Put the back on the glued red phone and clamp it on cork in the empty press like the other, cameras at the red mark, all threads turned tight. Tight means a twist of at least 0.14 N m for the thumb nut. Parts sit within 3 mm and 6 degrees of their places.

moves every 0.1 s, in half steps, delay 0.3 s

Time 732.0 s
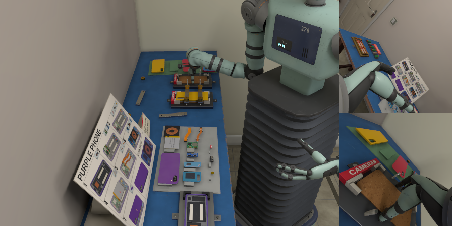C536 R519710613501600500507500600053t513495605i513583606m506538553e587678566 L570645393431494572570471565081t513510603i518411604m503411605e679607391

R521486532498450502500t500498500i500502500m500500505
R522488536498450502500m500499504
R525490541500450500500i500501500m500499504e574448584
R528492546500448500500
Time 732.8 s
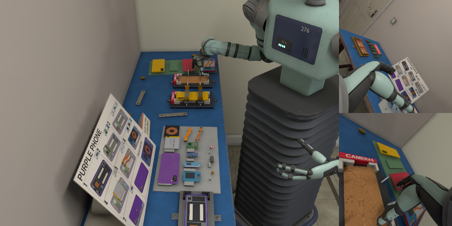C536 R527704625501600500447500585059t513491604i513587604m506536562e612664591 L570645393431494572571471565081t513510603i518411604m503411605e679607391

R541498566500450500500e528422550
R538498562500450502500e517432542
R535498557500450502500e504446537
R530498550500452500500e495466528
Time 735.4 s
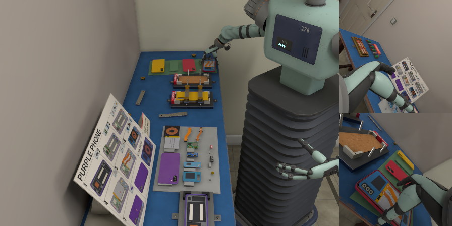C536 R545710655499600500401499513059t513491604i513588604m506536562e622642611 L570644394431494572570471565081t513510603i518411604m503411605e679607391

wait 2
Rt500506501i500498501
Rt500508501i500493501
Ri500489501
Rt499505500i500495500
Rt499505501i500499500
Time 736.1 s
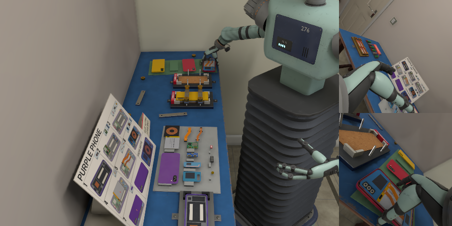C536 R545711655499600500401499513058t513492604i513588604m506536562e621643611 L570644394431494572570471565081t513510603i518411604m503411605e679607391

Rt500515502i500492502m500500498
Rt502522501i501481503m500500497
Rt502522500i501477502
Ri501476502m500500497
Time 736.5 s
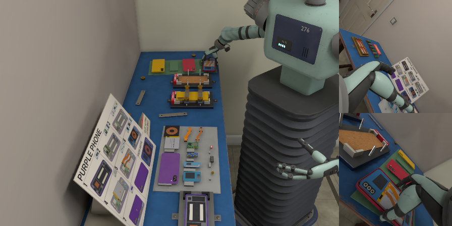C536 R545711655499600500401499513049t512497604i513582605m506536562e621643611 L570644394431494572570471565081t513510603i518411604m503411605e679607391

Rm500500497
R498496500500502500500
R498484498500504500500t501522500i501478501m500500497
R497472495500510500500e511496496
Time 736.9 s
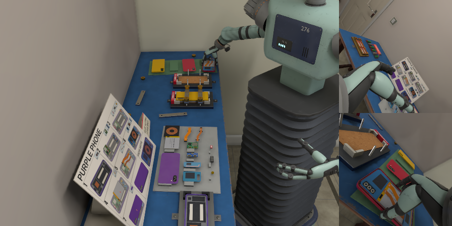C536 R545711655499600500401499513047t513500605i513581606m506537559e621643611 L570644394431494572570471565081t513510603i518411604m503411605e679607391

R494464491500526498500e519498487
R490458486500540500500m500500498e521500483
R485460479500546500500e516510476
R482466474500548500500e506530467
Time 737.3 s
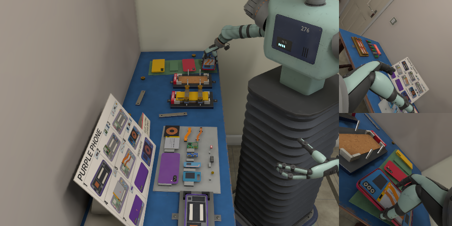C536 R545708654500600500402500520047t513499605i513581606m506537555e623642610 L570644394431494572570471565081t513510603i518411604m503411605e679607391

R479472470500550500500m500501499
R474478465500550500500
R470482460500550500500
R470486454500550500500
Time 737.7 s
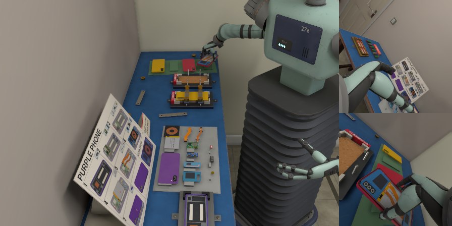C536 R542700649500600500415500553047t513499605i513581606m506537554e626645605 L570644394431494572570471565081t513510603i518411604m503411605e679607391

R465490447500550500500
R461494442498548500500e443550466
R457498435498548500500e439540479
R455500433500548500500e429542475
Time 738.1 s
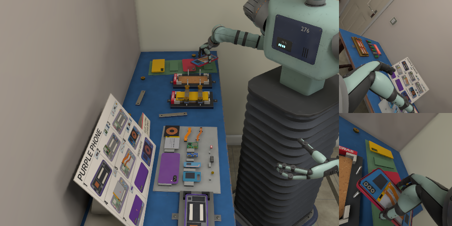C536 R536696640500600501441499581047t513499605i513581606m506538553e620657595 L570644394431494572570471565081t513510603i518411604m503411605e679607391

R457504435500548500500e423544466
R460506442500548498500e416544448
R461512444500546498500e413540430
R464518449498538500500
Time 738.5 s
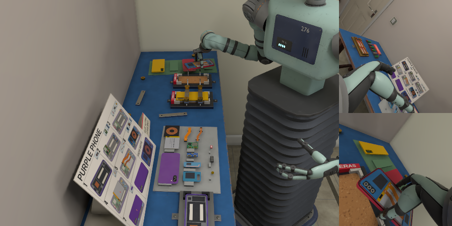C536 R527696626499600501475499597047t513499605i513581606m506538553e607668588 L570645394431494572570471565081t513510603i518411604m503411605e679607391

R476524463498522500500
R487524479
R495516491
R498504498500500500500
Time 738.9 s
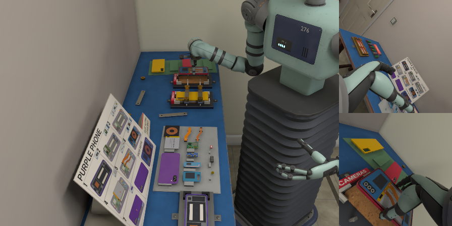C536 R519699614500600501506499600047t513499605i513581606m506538553e589676575 L570645393431494572570471565081t513510603i518411604m503411605e679607391

R500498502
hold
hold
hold
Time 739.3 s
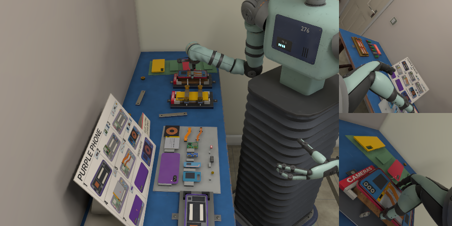C536 R518702612500600501508499600047t513499605i513581606m506538553e587677572 L570645393431494572570471565081t513510603i518411604m503411605e679607391

R502498502
hold
R502498502
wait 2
R500508502500500498500
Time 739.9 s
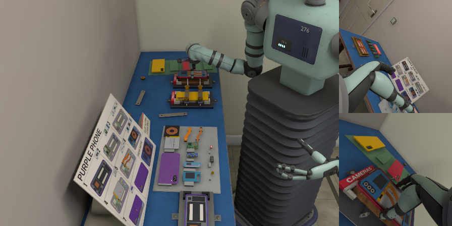C536 R518702612500600501507499600047t513499605i513581606m506538553e587677572 L570645393431494572570471565081t513510603i518411604m503411605e679607391

R500520502501500496500
R500520500
R500516500500500498500
R500514502
R500512502
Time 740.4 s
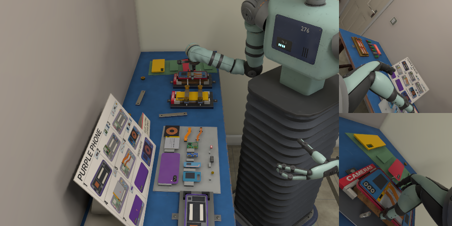C536 R518705613502600501507499600047t513499605i513581606m506538553e587676573 L570645393431494572570471565081t513510603i518411604m503411605e679607391

R502512500
R500512502
R500506502
hold
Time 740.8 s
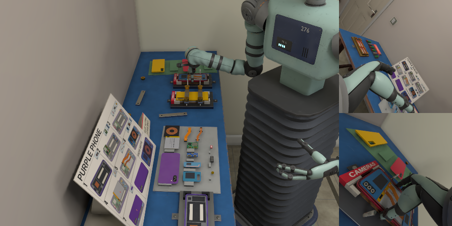C536 R518708613503600502507498600048t513499605i513580606m506538553e588676573 L570645393431494572570471565081t513510603i518411604m503411605e679607391

hold
hold
R500502502t500512501i500490502
Rt499500500i500499500
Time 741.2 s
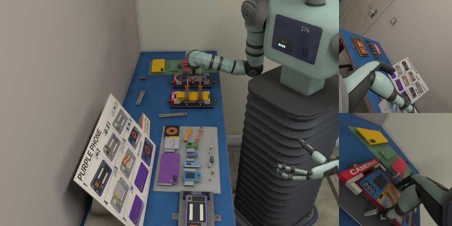C536 R518710612502600501507499600047t513499605i513580606m506538553e588676574 L570645393431494572570471565081t513510603i518411604m503411605e679607391

Rt500499500i500501500
R500500502t500498500e503498509
Ri500501500
R500496502t500498500i500502499
R498488510t500497500i500503499
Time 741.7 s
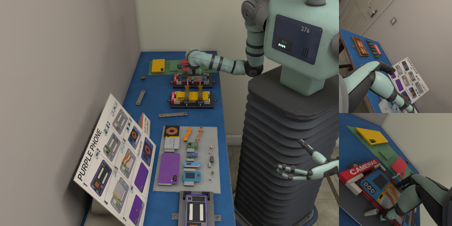C536 R518710613502600502507498600051t513497605i513582606m506538553e588676574 L570645393431494572570471565081t513510603i518411604m503411605e679607391

R498480522500498500500
R497480542500490500500i500502499
R496484556500480500500
R496488554500466502500t500499500i500503499m500499503e538468584
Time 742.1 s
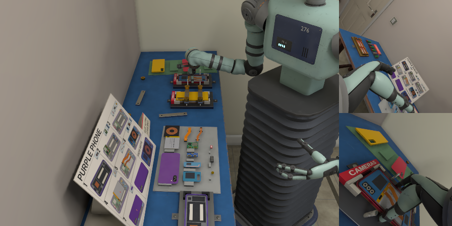C536 R518709613503600501507498600054t513494604i513583606m506538553e588676575 L570645393431494572570471565081t513510603i518411604m503411605e679607391

R498492546500452502500m500499506e553450601
R501496541498446502500i500505499m500499506e556440597
R501496543498446502500i500504499m500500505e549434588
R498496544498446502500t500499500i500503499m500500504e541430580
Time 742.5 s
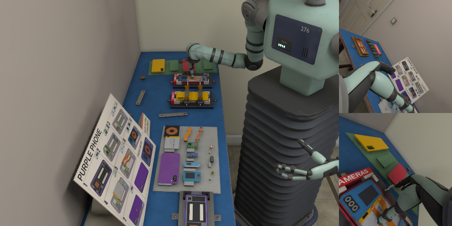C536 R517706623502600502492498600055t513492604i513582606m506537554e592672587 L570645393431494572570471565081t513510603i518411604m503411605e679607391

R496496548498446502500e531426575
R497498552498446502500i500501500e524422571
R496498554498446502500
R497498552498446502500
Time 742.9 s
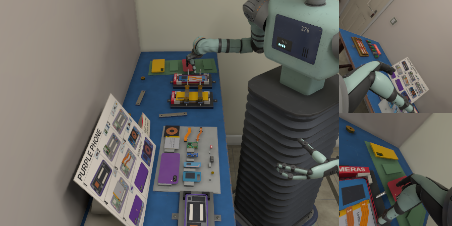C536 R517705633501600502453499588058t513491604i513587605m506536561e602658607 L570644394431494572571471565081t513510603i518411604m503411605e679607391

R498498548500446502500
R496498544500446502500
R497498538498446500500
R498498532498452500500e443404547
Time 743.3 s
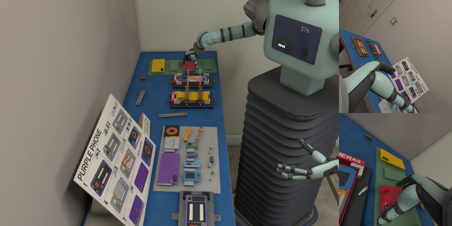C536 R516706644501600501421500561059t513491604i513587604m506536562e605641621 L570644394431494572571471565081t513510603i518411604m503411605e679607391

R499496530500458500500e457450523
R496494532502462500500e486510500
R495496530500464500500e499552486
R498498520498470502500e499550484
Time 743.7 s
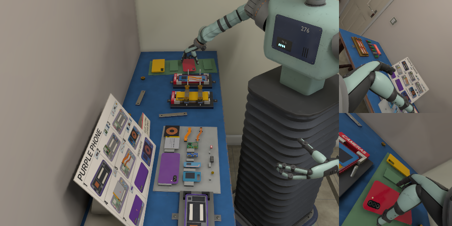C536 R516706653500600500403500526059t513491604i513588604m506536562e596620633 L570644394431494572570471565081t513510603i518411604m503411605e679607391

Re497524491
R498496500500496500500
hold
R500498498
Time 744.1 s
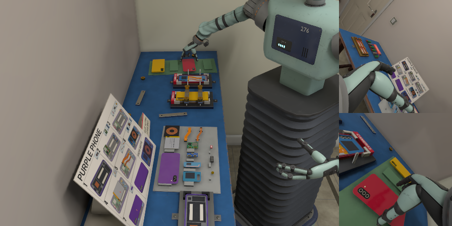C536 R515706659500600500400500500059t513491604i513588604m506536562e594627631 L570644394431494572570471565081t513510603i518411604m503411605e679607391

R500498498
hold
hold
hold
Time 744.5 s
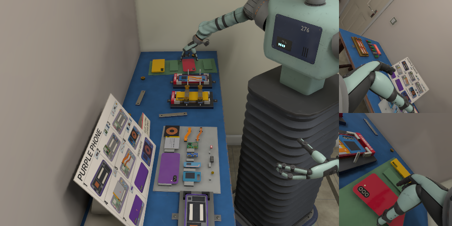C536 R515705659500600500400500498059t513491604i513588604m506536562e594627631 L570644394431494572570471565081t513510603i518411604m503411605e679607391

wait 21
R498508498
R498518498
R498524498
R498526498
R498520498
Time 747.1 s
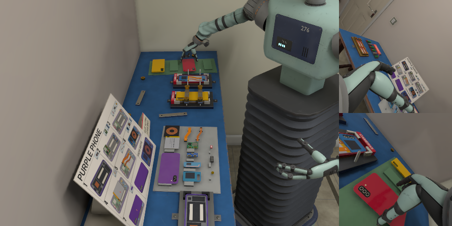C536 R515707659500600500400500498059t513491604i513588604m506536562e594628631 L570644394431494572570471565081t513510603i518411604m503411605e679607391

R500512500
R500504500
hold
hold
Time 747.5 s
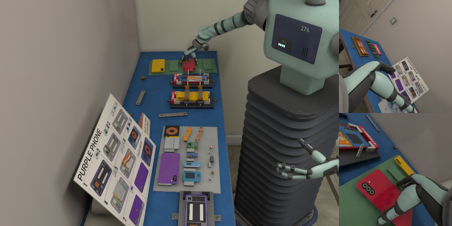C536 R515712659500600500400500498059t513491604i513588604m506536562e592633629 L570644394431494572570471565081t513510603i518411604m503411605e679607391

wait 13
Re505508495
R498496498e509528485
Re511546473
Re508554465
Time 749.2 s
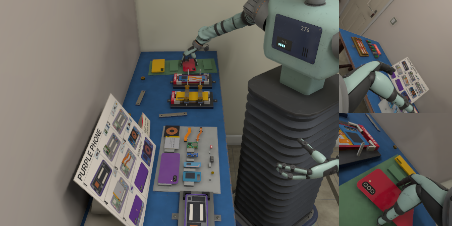C536 R515713659500600500400500498059t513491604i513588604m506536562e592633629 L570644394431494572570471565081t513510603i518411604m503411605e679607391

Re501558462
Re496550465
hold
R500498500
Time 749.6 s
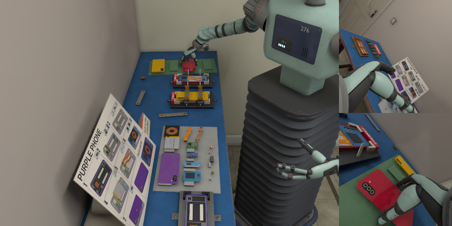C536 R515713659500600500400500498059t513491604i513588604m506536562e593642623 L570644394431494572570471565081t513510603i518411604m503411605e679607391

hold
hold
hold
Rt500505501i500495501
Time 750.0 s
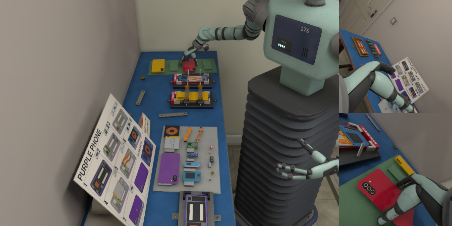C536 R515713659500600500400500498059t513491604i513588604m506536562e593649619 L570644394431494572570471565081t513510603i518411604m503411605e679607391

Rt500508501i500492501
hold
Rt500505500i500495500
Rt499502501i500498501
Rt499506501i500494501m500500499
Rt500511502i500489502m500500497
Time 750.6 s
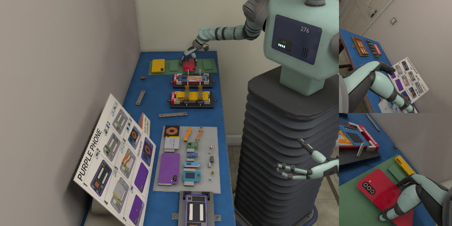C536 R515713659500600500400500498050t513497605i513581605m506536562e593649619 L570644394431494572570471565081t513510603i518411604m503411605e679607391

hold
Rt501511501i500489501m500500497
Rm500500497
hold
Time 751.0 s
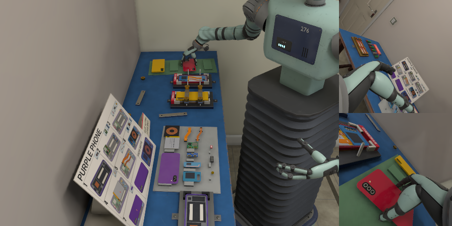C536 R515713659500600500400500498048t512497605i513580606m506536561e593649619 L570644394431494572570471565081t513510603i518411604m503411605e679607391

R498486498m500500497
R499472496500502500500
R502460490500514500500e528488501
R503454482500528500500i501490501m500500498e541486499
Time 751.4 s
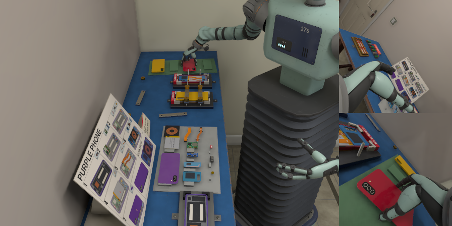C536 R515713659500600500400500498048t513497605i512579606m506536557e593649619 L570644394431494572570471565081t513510603i518411604m503411605e679607391

R502460476500540500500e541490495
R501470472500548500500e535502488
R499476469500550500500t500511501m500501499e526516478
R500480467500550500500e515530470
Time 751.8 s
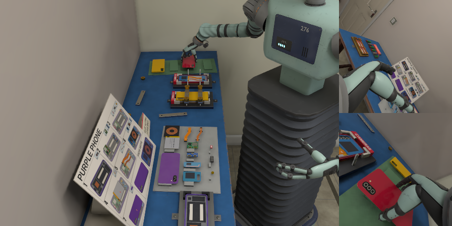C536 R515705657500600500400500509048t513498605i512579606m506536555e599646620 L570644394431494572570471565081t513510603i518411604m503411605e679607391

R500482465500550500500e507540463
R501486462500550500500e500546455
R502488456498550500500e491550450
R503490450498550500500
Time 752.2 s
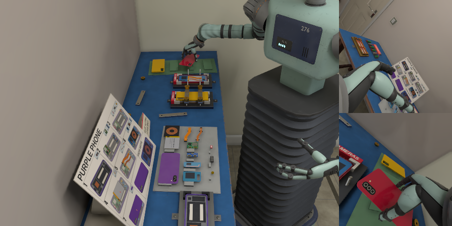C536 R516700650500600500411500545048t513498605i513579606m506537553e605649615 L570644394431494572570471565081t513510603i518411604m503411605e679607391

R504496446500550500500
R502498441500550500500
R503500438500550498500e468544441
R503502436498550498500e470532454
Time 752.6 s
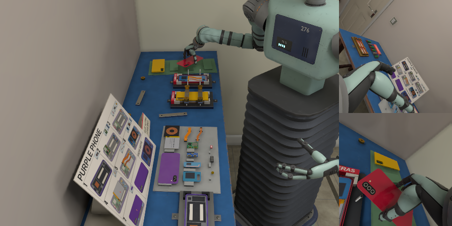C536 R516697641500600500434500575048t513498605i513579606m506537553e603660604 L570644394431494572570471565081t513510603i518411604m503411605e679607391

R503504440498550500500e464530449
R502508445500548500500e455534431
R501514447500548498500e452534418
R501518449498544498500
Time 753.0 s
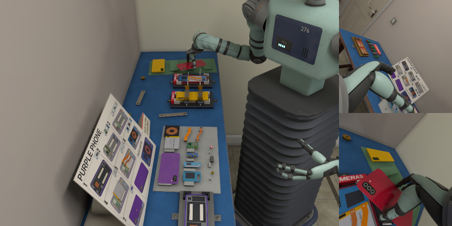C536 R518697627500600500467500595048t513498605i513579606m506537553e597669591 L570645393431494572570471565081t513510603i518411604m503411605e679607391

R501524462498528498500
R500528476
R500518490
hold
